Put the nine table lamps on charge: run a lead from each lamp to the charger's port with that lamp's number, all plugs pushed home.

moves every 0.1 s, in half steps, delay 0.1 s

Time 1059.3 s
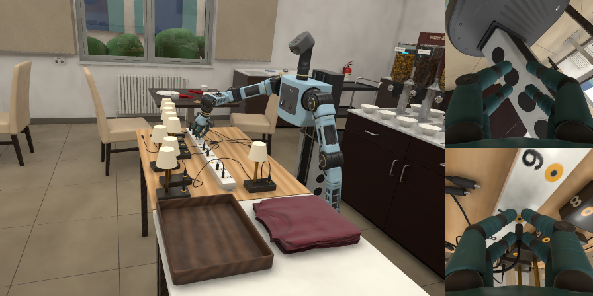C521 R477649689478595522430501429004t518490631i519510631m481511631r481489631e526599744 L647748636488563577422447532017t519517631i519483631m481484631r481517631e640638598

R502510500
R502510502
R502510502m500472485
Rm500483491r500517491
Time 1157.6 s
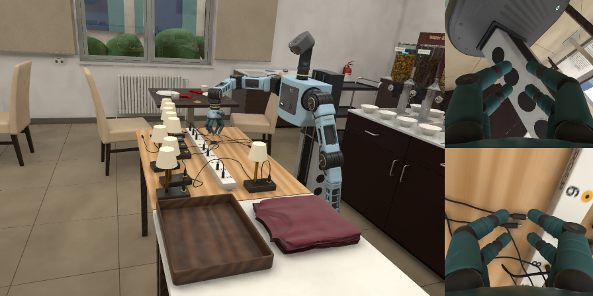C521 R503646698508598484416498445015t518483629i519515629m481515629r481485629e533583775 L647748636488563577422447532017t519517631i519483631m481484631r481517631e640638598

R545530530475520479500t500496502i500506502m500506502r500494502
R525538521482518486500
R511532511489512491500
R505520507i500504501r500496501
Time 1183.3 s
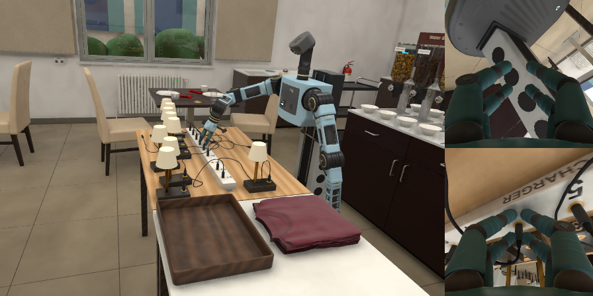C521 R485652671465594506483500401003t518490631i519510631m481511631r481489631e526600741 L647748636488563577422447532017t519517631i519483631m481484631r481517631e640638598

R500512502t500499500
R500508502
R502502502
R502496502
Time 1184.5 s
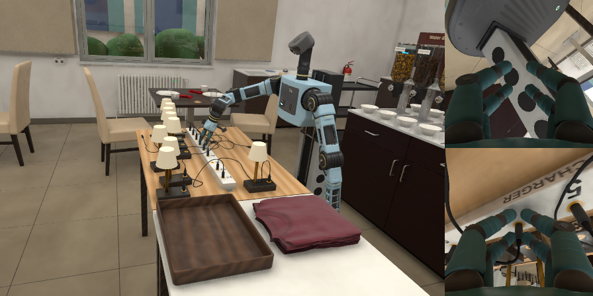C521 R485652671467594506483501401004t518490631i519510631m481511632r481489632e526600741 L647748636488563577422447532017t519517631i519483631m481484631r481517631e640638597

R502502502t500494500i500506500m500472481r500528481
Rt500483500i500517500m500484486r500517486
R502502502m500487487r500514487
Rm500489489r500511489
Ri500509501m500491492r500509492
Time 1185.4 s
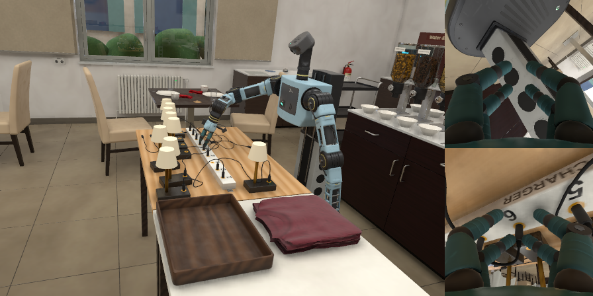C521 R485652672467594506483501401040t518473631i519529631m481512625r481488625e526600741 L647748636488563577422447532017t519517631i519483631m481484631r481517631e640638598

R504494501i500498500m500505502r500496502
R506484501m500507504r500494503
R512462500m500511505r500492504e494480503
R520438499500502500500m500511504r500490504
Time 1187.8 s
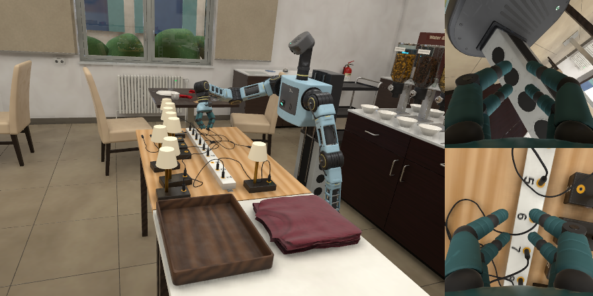C521 R487632678518592464411500454025t518479631i519521631m481521631r481480631e528602751 L647748636488563577422447532017t519517631i519483631m481484631r481517631e640638598

R515496540464538485500
R517496541463538487500
R517496541465538491500
R519496541465540493500
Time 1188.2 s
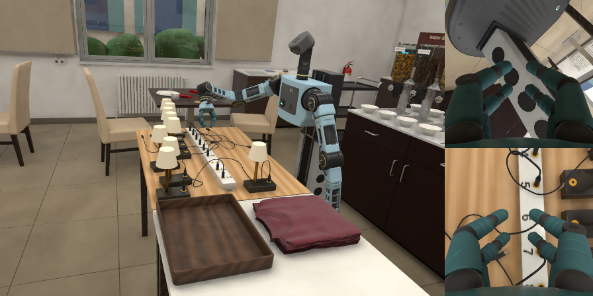C521 R489631683515581444403500474025t518479631i519521631m481521631r481480631e535608764 L647748636488563577422447532017t519517631i519483631m481484631r481517631e640638598

R519498541464540495500
R521498541464540495500
R521500539466540498500
R521502537466542502500
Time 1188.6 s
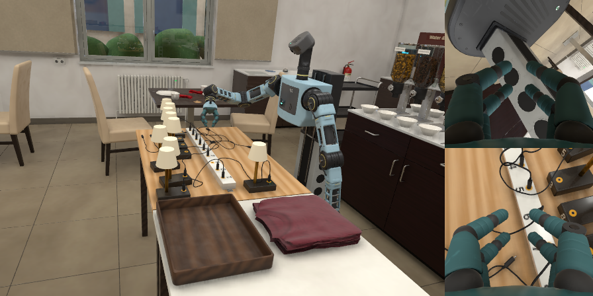C521 R492630690500567425400500499025t518479631i519521631m481521631r481480631e550612781 L647748636488563577422447532017t519517631i519483631m481484631r481517631e640638598

R521506537467542504500
R522506535467544506500
R522510535469544506500
R522512533471544508500e583468557
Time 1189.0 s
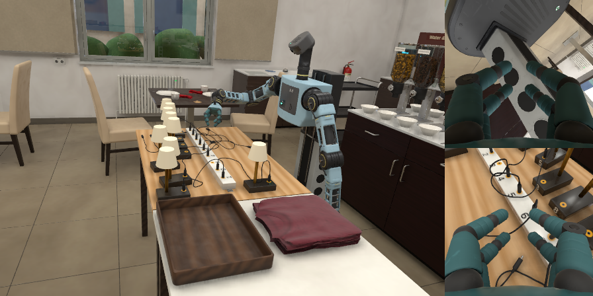C521 R495631696480552417403500523026t518479631i519521631m481521631r481479631e564610793 L647748636488563577422447532017t519517631i519483631m481484631r481517631e640638598

R522518531472544511500e580470549
R520522529476546511500e576480536
R521532527478548511500e583510517
R519540525480548512500e603558487
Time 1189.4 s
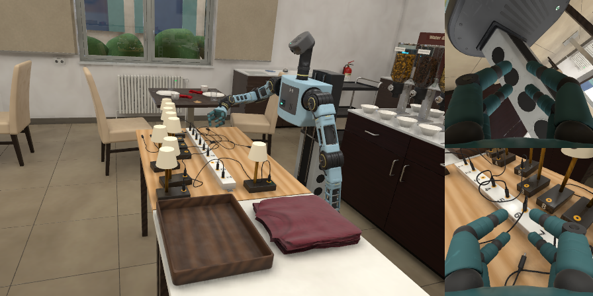C521 R497634701457539418411500547026t518479631i519521631m481521631r481479631e577607799 L647748636488563577422447532017t519517631i519483631m481484631r481517631e640638598

R517556522485546510500
R512570520491544505500
R506576515500534500500
R501572508504526497500
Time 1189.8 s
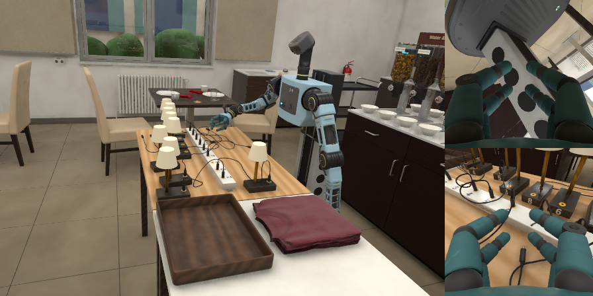C521 R499642705437530429425500567026t518479631i519521631m481521631r481479631e594622791 L647748636488563576422447532017t519517631i519483631m481484631r481517631e640638598

R499552504
hold
hold
R500504500
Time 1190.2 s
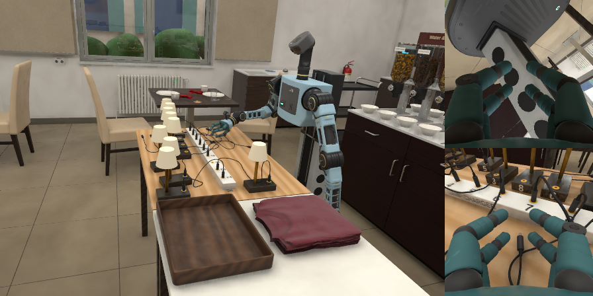C521 R499650706431532435431500573026t518479631i519521631m481521631r481479631e599627785 L647748636488563577422447532017t519517631i519483631m481484631r481517631e640638598

hold
hold
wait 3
R498500500
hold
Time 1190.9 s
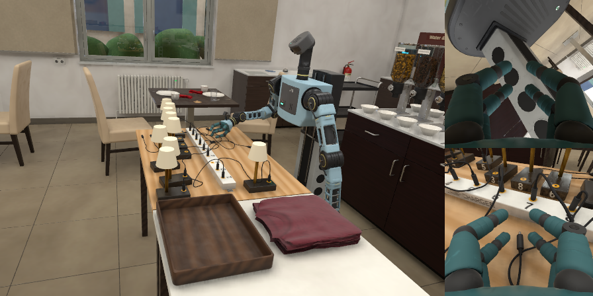C521 R499651705431532435431500573026t518479631i519521631m481521631r481479631e599628785 L647748636488563577422447532017t519517631i519483631m481484631r481517631e640638598

hold
hold
hold
R505510507500498500500t500502499i500496499m500496499r500503499
R510522513500496500500t500506498i500491497m500491497r500509497
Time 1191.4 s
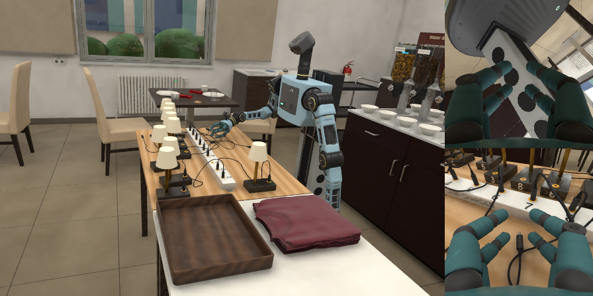C521 R499651705431532435431500573026t518479631i519521631m481521631r481479631e599628785 L647748636488563577422447532017t519517631i519483631m481484631r481517631e640638598

R512534516t500502499i500497499m500497499r500503499
R512540516t500504499i500494498m500494498r500507498
R509538511500498500500t500498502i500504502m500504502r500496502
R505530507
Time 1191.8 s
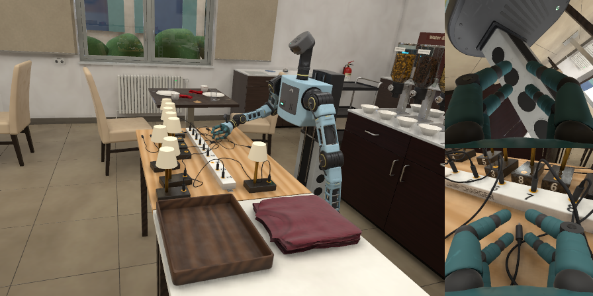C521 R500656708432532434430500571015t518483630i519515629m481515629r481486629e597623790 L647748636488563577422447532017t519517631i519483631m481484631r481517631e640638598

R500520500t500497501
R495510493
R491504491
R489500489m500501500
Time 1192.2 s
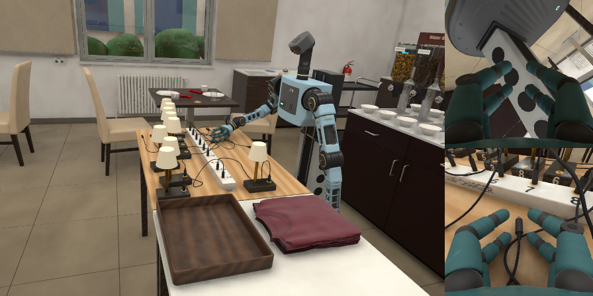C521 R500659708433532434430500571022t518480631i519519631m481519631r481481631e596623790 L647748636488563577422447532017t519517631i519483631m481484631r481517631e640638598

R489500489
R491500491
R495500493
hold
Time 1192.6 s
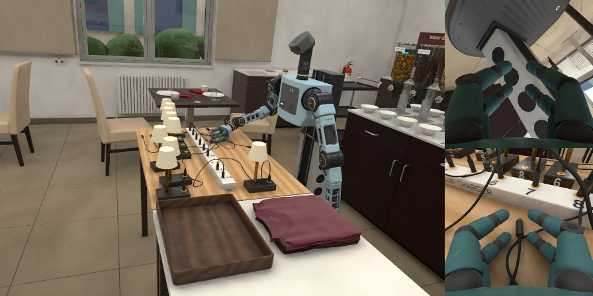C521 R498659706433532434430500571023t518480631i519519631m481519631r481481631e595625788 L647748636488563577422447532017t519517631i519483631m481484631r481517631e640638598

hold
hold
hold
hold
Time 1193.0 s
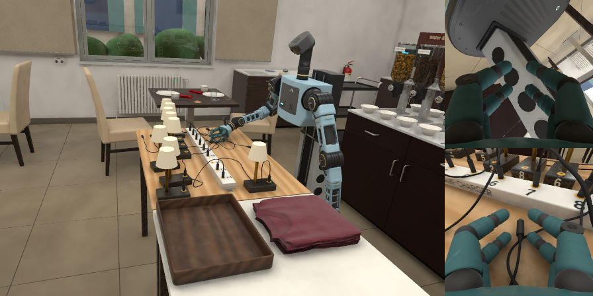C521 R498659706433532434430500571023t518480631i519519631m481519631r481481631e595625788 L647748636488563577422447532017t519517631i519483631m481484631r481517631e640638598

hold
hold
hold
hold
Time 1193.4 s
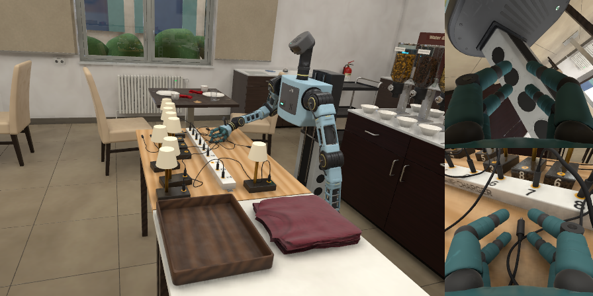C521 R498659706433532434430500571023t518480631i519519631m481519631r481481631e595625788 L647748636488563577422447532017t519517631i519483631m481484631r481517631e640638598

hold
R502492500500504500500
R500488500500508500500
R493486495500508500500
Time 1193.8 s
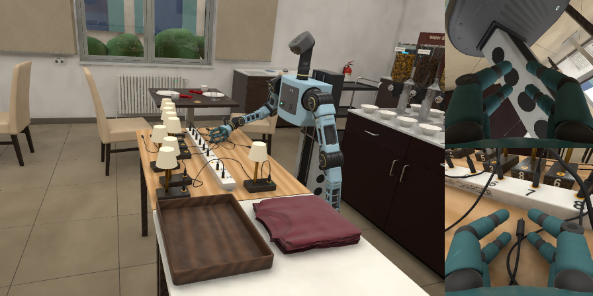C521 R498658706432532435431500572023t518480631i519519631m481520631r481481631e597627786 L647748636488563577422447532017t519517631i519483631m481484631r481517631e640638598

R483490488
R480498485
R480504485
R487508490
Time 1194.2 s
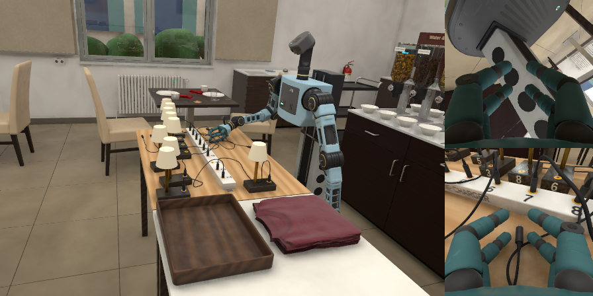C521 R496657704430532436432500574023t518480631i519519631m481520631r481481631e597631782 L647748636488563577422447532017t519517631i519483631m481484631r481517631e640638598

R493510495
hold
R500504500
hold
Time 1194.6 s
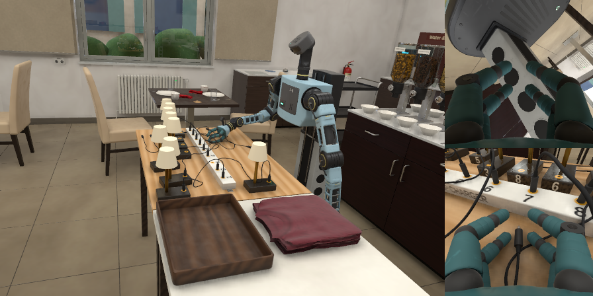C521 R495659703430532436433500574023t518480631i519519631m481520631r481481631e596631781 L647748636488563577422447532017t519517631i519483631m481484631r481517631e640638598

Rt500505500i500495500m500495500r500505500
hold
Rt500505500i500494500m500495500r500506500
Rt500505500i500494500m500494500r500506500
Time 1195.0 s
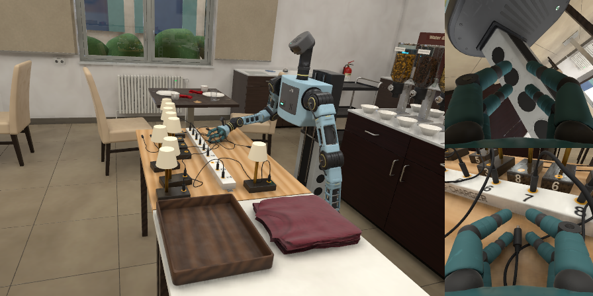C521 R495659703430532436433500574013t518485631i519515631m481516631r481485631e596631781 L647748636488563577422447532017t519517631i519483631m481484631r481517631e640638598

Rt500505500i500494500m500494500r500506500
Rt500505500i500494500m500494500r500506500
Rt500505500i500494500m500498499r500501499
Rt500505500i500494500r500500499
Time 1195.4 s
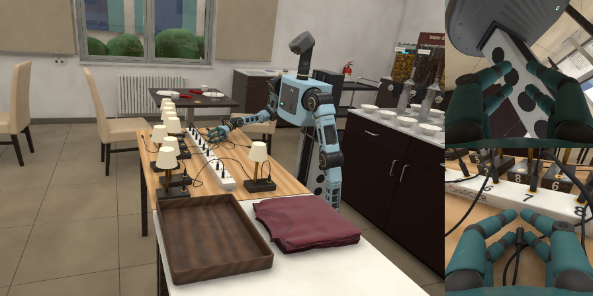C521 R495659703430532436433500574001t518491631i519508631m481514633r481488632e596631781 L647748636488563577422447532017t519517631i519483631m481484631r481517631e640638598

Rt500499500i500502500m500496498r500502499
R500492500m500495499r500503499
R502484498m500494499r500504499
R504484486m500494499
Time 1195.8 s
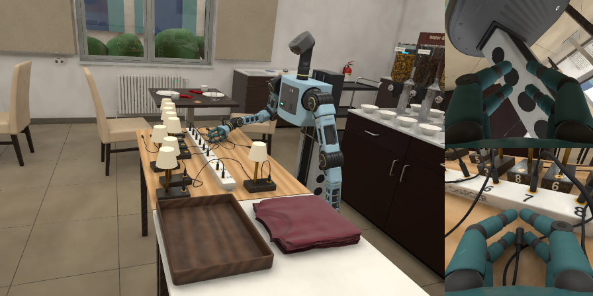C521 R495658703430533436432500574002t518490631i519509631m481513632r481488632e596631781 L647748636488563577422447532017t519517631i519483631m481484631r481517631e640638598

R505490476m500493498r500505499
R505504476r500505498
R504514486r500506498
R503514494m500493497
